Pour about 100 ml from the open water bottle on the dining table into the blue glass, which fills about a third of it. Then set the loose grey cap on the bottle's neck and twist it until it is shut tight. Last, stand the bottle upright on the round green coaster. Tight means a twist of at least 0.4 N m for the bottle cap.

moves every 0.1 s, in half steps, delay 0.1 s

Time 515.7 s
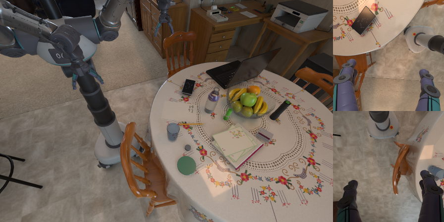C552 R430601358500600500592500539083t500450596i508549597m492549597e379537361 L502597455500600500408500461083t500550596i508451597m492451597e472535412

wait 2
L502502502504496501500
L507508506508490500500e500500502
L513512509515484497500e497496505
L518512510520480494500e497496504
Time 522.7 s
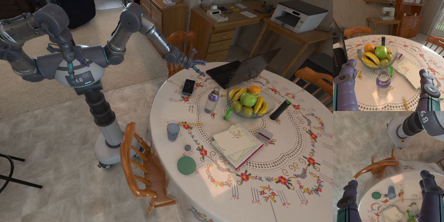C552 R428590358500600500508500600083t500450596i508549597m492549597e376566364 L552616403593531479478500402083t500550596i508451597m492451597e471564416

R500540500e500540500 L500540500e500540500
R498540500e500540500 L500540500e500540500
R498540500e500542500 L500540500e500540500
R500542500e500542500 L500540500e500542500
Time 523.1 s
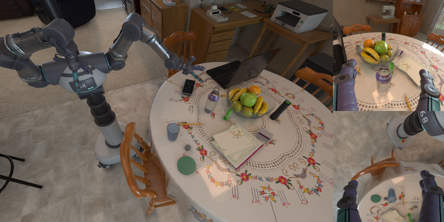C552 R428598359500600500508500600083t500450596i508549597m492549597e376575364 L552625403593531479478500402083t500550596i508451597m492451597e471573416

R500538500e502542500 L500538500e500540500
R500538500e502540500 L500540500e500540500
R500540500e500540500 L500540500e500540500
R500538502e500540500 L498538500e498540500
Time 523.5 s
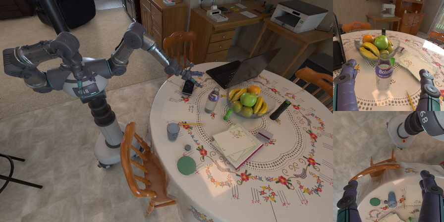C552 R428607358500600500508500600083t500450596i508549597m492549597e376584364 L552633403593531479478500402083t500550596i508451597m492451597e471582416

R500540502e500540500 L498538500e498540500
R500540500e500540500 L500540502e500540502
R498540500e500540500 L500540500e502540500
R500538500e500540500 L500538500e500540500
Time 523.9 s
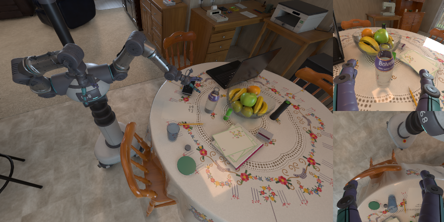C552 R428616359500600500508500600083t500450596i508549597m492549597e376593364 L552642403593531479478500402083t500550596i508451597m492451597e471591416

R500538500e502540500 L500538500e500540500
R500536500e502540502 L500536500e498538502
R498530500e505540505 L500530500e495536503
R498522500e505532505 L500520500e494528501
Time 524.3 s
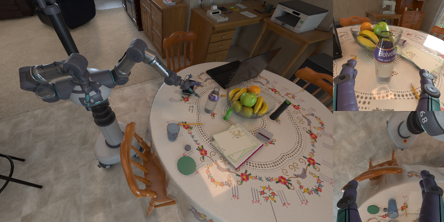C552 R428625359500600500508500600083t500450596i508549597m492549597e376602364 L552651403593531479478500402083t500550596i508451597m492451597e471600417

R500512502e504518503 L500512502e498516500
hold
R500502500 L498502500
hold
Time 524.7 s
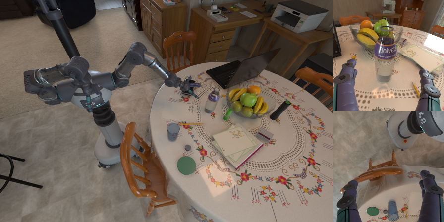C552 R428627359500600500508500600083t500450596i508549597m492549597e377606365 L552653403593531479478500402083t500550596i508451597m492451597e470604417

hold
L504502501
L518516500t500497501i500503501m500503501
L535530497t500486504i500511503m500511503
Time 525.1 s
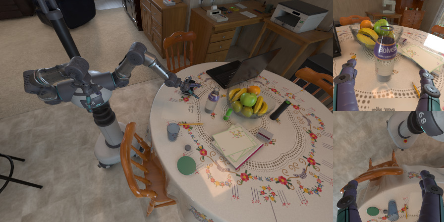C552 R428627359500600500508500600083t500450596i508549597m492549597e377606365 L553653403593531479478500402083t500550596i508451597m492451597e470604417

L552542496t500497501i500503501m500503501
L560548494500500502500t500487503i500510503m500510503
L557542493t500506497i500496498m500496498
L548530494
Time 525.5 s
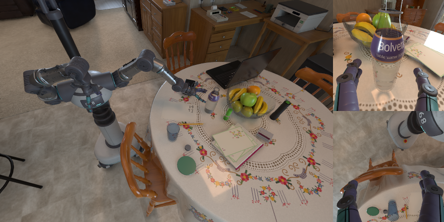C552 R428627359500600500508500600083t500450596i508549597m492549597e377606365 L564663402593532479478500402071t500540599i508458599m492458599e480613416

L542522492
L540518494
L536514493
L532512494
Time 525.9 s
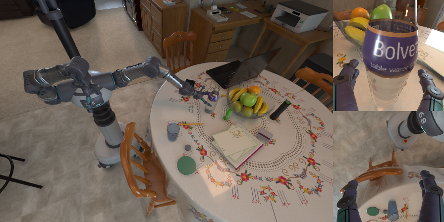C552 R428627359500600500508500600083t500450596i508549597m492549597e377606365 L574668400593532479478500402083t500548596i508453597m492453597e487623416

L519506496
hold
hold
Lt500497500i500502500m500502500
Lt500494500i500505500m500505500
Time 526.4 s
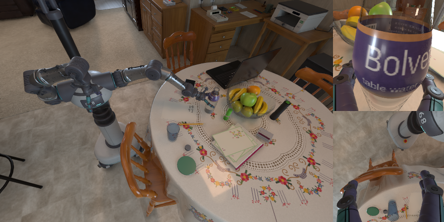C552 R428627359500600500508500600083t500450596i508549597m492549597e377606365 L577669399593531479478500402079t500546596i508455597m492455597e490627416

Lt500494500i500505500m500505500
Lt500495500i500505500m500505500
Lt500497500i500505500m500505500
Lt500497500i500505500m500505500
Li500505500m500505500
Lt500497500i500505500m500505500
Lt500497500i500505500m500505500
Lt500497500i500505500m500501500
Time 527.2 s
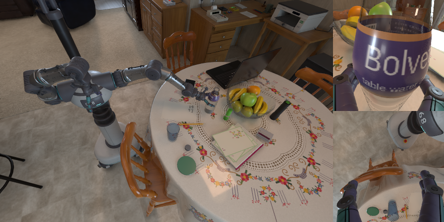C552 R428627359500600500508500600083t500450596i508549597m492549597e377606365 L577669399593531479478500402064t500539596i508464597m492464597e490627416

Lt500497500i500505500
Lt500497500i500505500m500499500
Lt500496500i500499500
Lt500493500i500506500m500507500
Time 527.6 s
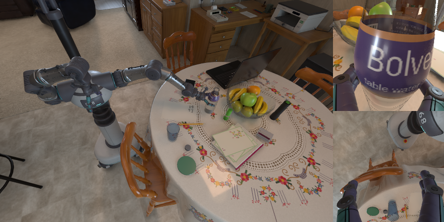C552 R428627359500600500508500600083t500450596i508549597m492549597e377606365 L577669399593531479478500402059t500536596i508467597m492464597e490627416

Lt500474496i500521497m500522498
Lt500460487i500536491m500535493
Lt500457481i500538488m500537490
Lt500457479i500538486m500537488
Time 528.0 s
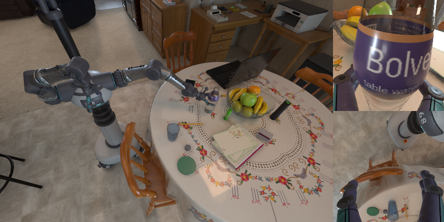C552 R428627359500600500508500600083t500450596i508549597m492549597e377606365 L577669399593531479478500402053t500532596i508470597m492467597e490627416

Lm500537488
hold
hold
L496472501500500498500
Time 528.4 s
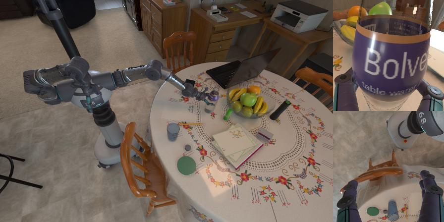C552 R428627359500600500508500600083t500450596i508549597m492549597e377606365 L577669399593531479478500402049t500530595i508471597m492468597e490627416

L490448498503502496500
L473444484509510494500
L453456472516518491500
L440476465520522490500e463456482
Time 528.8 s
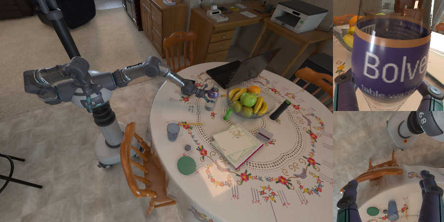C552 R428627359500600500508500600083t500450596i508549597m492549597e377606365 L574661398593530477475504403049t500530595i508471597m492468597e487621416

L434494462521524488500e465466472
L435502460523524488500
L435504460523524488500
L435504460523524488500
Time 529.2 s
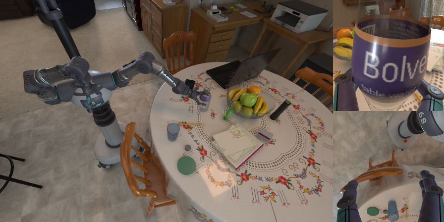C552 R428627359500600500508500600083t500450596i508549597m492549597e377606365 L560658390590527466460522411049t500530595i508471597m492468597e479613411

L435504460523524488500
L435504460523524488500
L437504460523524488500
L446508464526520485500
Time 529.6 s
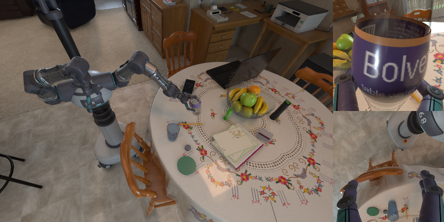C552 R428627359500600500508500600083t500450596i508549597m492549597e377606365 L546660381585526454448540425049t500530595i508471597m492468597e471609405

L459510471526514483500e464510448
L472512478527508479500e467522442
L481514484527502477500
L486516487527500477500
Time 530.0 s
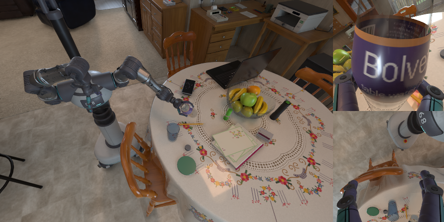C552 R428627359500600500508500600083t500450596i508549597m492549597e377606365 L536662374583524450447561441049t500530595i508471597m492468597e463611395

L490514490527500477500
L491512492527500477500
L493510494525500477500
L495508497521500480500
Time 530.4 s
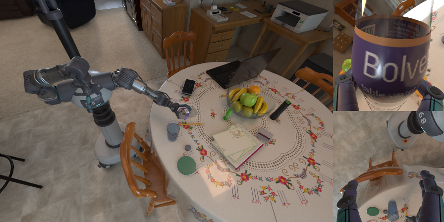C552 R428627359500600500508500600083t500450596i508549597m492549597e377606365 L534666371587519454459580456049t500530595i508471597m492469597e458618385

L498504498515500487500
L500500500507500493500
L498498500
hold
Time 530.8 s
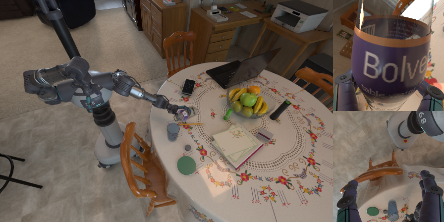C552 R428627359500600500508500600083t500450596i508549597m492549597e377606365 L534667371589515456468588465049t500530595i508471597m492469597e456623381

hold
hold
hold
L500498502
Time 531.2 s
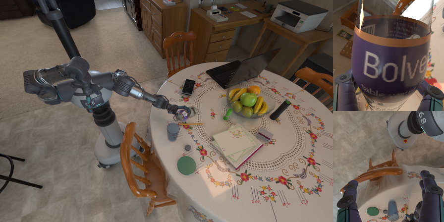C552 R428627359500600500508500600083t500450596i508549597m492549597e377606365 L534667371589515456468588465049t500530595i508471597m492469597e456623380

hold
hold
hold
L500496502507498493500
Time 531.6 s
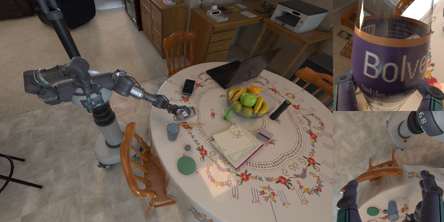C552 R428627359500600500508500600083t500450596i508549597m492549597e377606365 L534667371589515456468588465049t500530595i508471597m492469597e456623381

L502494502515496489500
L502494500521494486500
L504494501524492482500
L504490503524494481500
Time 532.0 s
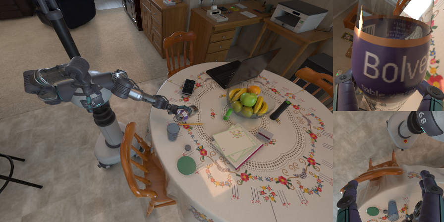C552 R428627359500600500508500600083t500450596i508549597m492549597e377606365 L534667371591513460475593473049t500530595i508471597m492469597e454626378

L502484502524498481500t500458477i500538485m500538486
L500478502524498481500
L502478502522500480500e493504496
L502482502518500483500e502496502
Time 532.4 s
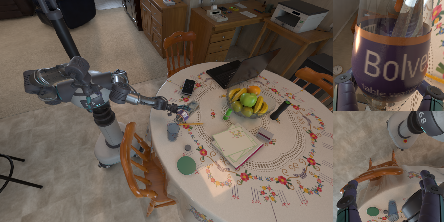C552 R428627359500600500508500600083t500450596i508549597m492549597e377606365 L535664372593506464490599490049t500530595i508471597m492469596e450630375

L500486502513500488500e502496502
L500490502507500493500e500498500
hold
hold
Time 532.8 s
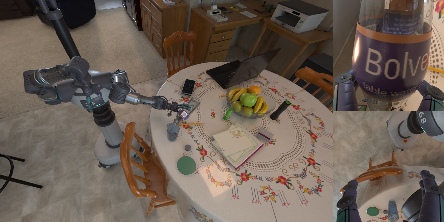C552 R428627359500600500508500600083t500450596i508549597m492549597e377606365 L535661372593501464499600500049t500530595i508471597m492469596e450629375

hold
hold
hold
hold
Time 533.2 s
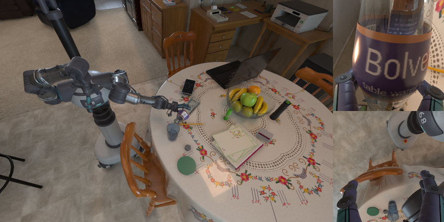C552 R428627359500600500508500600083t500450596i508549597m492549597e377606365 L535661372593501464499600500049t500530595i508471597m492469596e450630375

hold
hold
hold
hold
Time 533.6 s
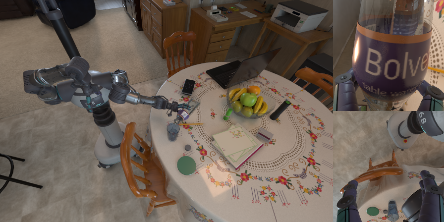C552 R428627359500600500508500600083t500450596i508549597m492549597e377606365 L535661372593501464499600500049t500530595i508471597m492469596e450630375

hold
hold
L500500500500500502500
L498506500493500507500e509488508
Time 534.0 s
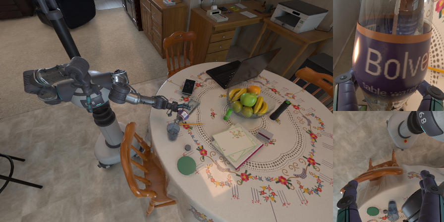C552 R428627359500600500508500600083t500450596i508549597m492549597e377606365 L535661372593501464499600500049t500530595i508471597m492469596e450630375

L498512500485500513500
L496518497480500518500
L496520497475500523500
L500514500472500525500
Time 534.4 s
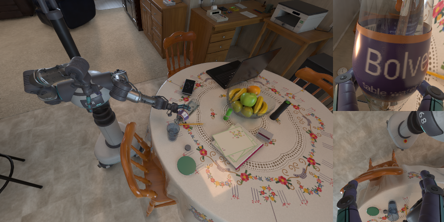C552 R428627359500600500508500600083t500450596i508549597m492549597e377606365 L535664372593506464490599490049t500530595i508471597m492469596e452627377

L505506507472500525500
L506500509473500523500
L506498509475500521500
L505498505485500513500
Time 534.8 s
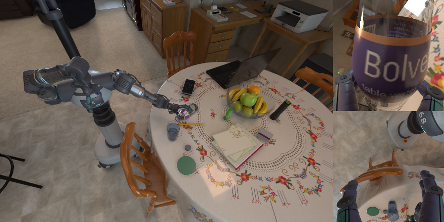C552 R428627359500600500508500600083t500450596i508549597m492549597e377606365 L535666373591515462472591470049t500530595i508471597m492469596e458620383

hold
hold
hold
hold
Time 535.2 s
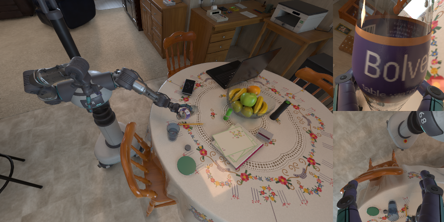C552 R428627359500600500508500600083t500450596i508549597m492549597e377606365 L536666373590518461467587464049t500530595i508471597m492469596e460618386

hold
hold
L503496505490500510500
L506496509477500522500
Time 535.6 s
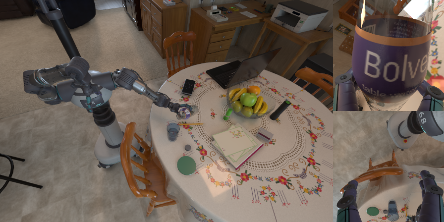C552 R428627359500600500508500600083t500450596i508549597m492549597e377606365 L536666373590518461467587464049t500530595i508471597m492469596e460618386

L513496515473498523500
L519496518473496521500
L529492526472492519500
L538490534472486519500
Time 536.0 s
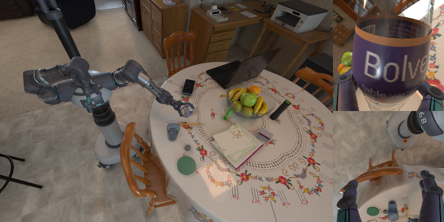C552 R428627359500600500508500600083t500450596i508549597m492549597e377606365 L539665376587525458454572448049t500530595i508471597m492469596e466612395

L543492537472484517500
L543492539472484517500
L543490539472486517500
L545490538472486517500
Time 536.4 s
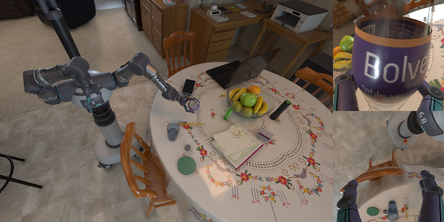C552 R428627359500600500508500600083t500450596i508549597m492549597e377606365 L548664384588528462453552429049t500530595i508471597m492469596e474611407

L545490538472484517500
L543490539472484517500
L543490539472484517500
L543492537472484515500
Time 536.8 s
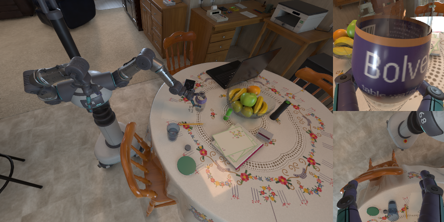C552 R428627359500600500508500600083t500450596i508549597m492549597e377606365 L558662392588532465456529415049t500530595i508471597m492469596e480612419

L538496534475486513500
L531502529479488512500
L521512519486492507500
L512522511493496505500
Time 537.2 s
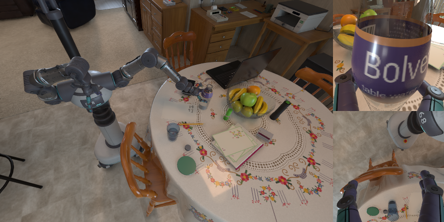C552 R428627359500600500508500600083t500450596i508549597m492549597e377606365 L567662400588535468464507407049t500530595i508471596m492469596e485617428

L505526505
L500526500498500500500
L498516500
hold
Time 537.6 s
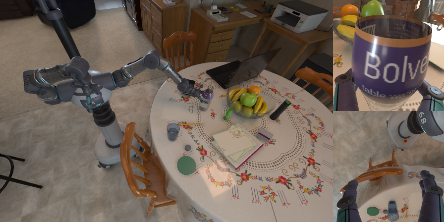C552 R428627359500600500508500600083t500450596i508549597m492549597e377606365 L569668401588536469465503406049t500530595i508471596m492469596e488621430

hold
hold
hold
hold
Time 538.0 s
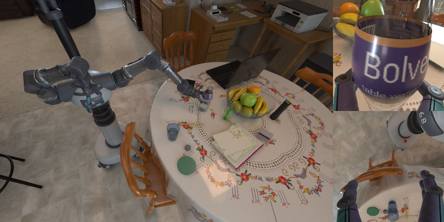C552 R428627359500600500508500600083t500450596i508549597m492549597e377606365 L569668401588536468465503406049t500530595i508471596m492469596e488621430

hold
L498498498
hold
hold
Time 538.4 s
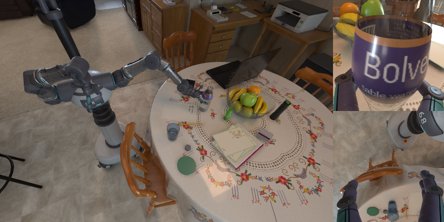C552 R428627359500600500508500600083t500450596i508549597m492549597e377606365 L569668401588536468465503406049t500530595i508471596m492469596e488621430

hold
Lt500475494i500521496m500521497
Lt500501500i500500501m500500501
Li500499500m500499500
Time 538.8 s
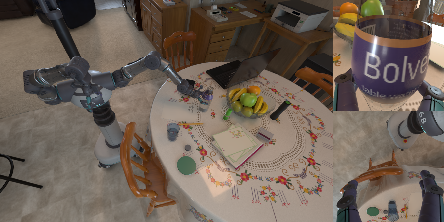C552 R428627359500600500508500600083t500450596i508549597m492549597e377606365 L569668401588536468465503406049t500530595i508471597m492469596e488621430

hold
Lt500499500m500501500
Lt500499500i500501500m500501500
Lt500503500i500497500m500497500
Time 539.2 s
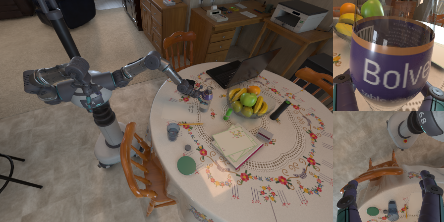C552 R428627359500600500508500600083t500450596i508549597m492549597e377606365 L569668401588536468465503406056t500534595i508468597m492465597e488621430

Lt500507500i500492500m500493500
Lt500511501i500488500m500489500
Lt500508501i500492500m500492500
Lt500504501m500497500
